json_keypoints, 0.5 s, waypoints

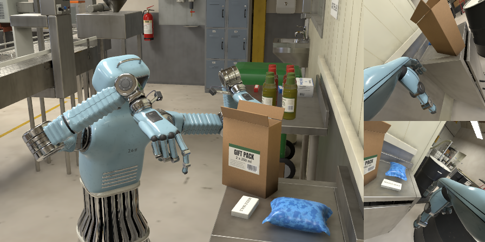R 651 -59 152, -4 9 -100, 99 12 -3, 55, tips 16 34 129, 16 142 127, 7 69 82, -9 63 72, -21 61 63. L 454 391 90, 0 0 -100, -100 0 0, 108, tips 16 -23 126, 25 -155 127, 7 -155 127, -11 -156 122, -28 -156 103. Camera 1603 -606 618, -81 49 -30, 52 85 -1
{"right": {"points": [655.6, -70.4, 271.1, 613.9, -64.1, 152.7, 687.9, -54.9, 150.7], "thumb": [16.1, 34.2, 128.7], "index": [16.1, 141.6, 127.3], "middle": [7.0, 69.0, 81.7], "ring": [-9.4, 62.9, 71.8], "little": [-20.8, 60.9, 63.0]}, "left": {"points": [453.5, 390.6, 210.1, 389.7, 390.5, 90.0, 517.7, 390.8, 90.3], "thumb": [16.1, -22.8, 126.3], "index": [24.9, -155.2, 127.3], "middle": [6.5, -155.1, 127.3], "ring": [-11.4, -155.9, 122.4], "little": [-28.0, -155.7, 103.1]}}

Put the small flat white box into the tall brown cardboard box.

{"right": {"points": [754.9, -21.0, 247.0, 707.7, -1.6, 132.8, 773.2, 24.6, 131.9], "thumb": [16.0, 37.4, 127.2], "index": [16.1, 137.5, 127.2], "middle": [6.8, 68.5, 81.6], "ring": [-9.6, 63.0, 71.9], "little": [-20.3, 60.9, 63.1]}, "left": {"points": [453.9, 390.7, 209.6, 390.0, 390.5, 89.6, 518.0, 390.7, 89.7]}}
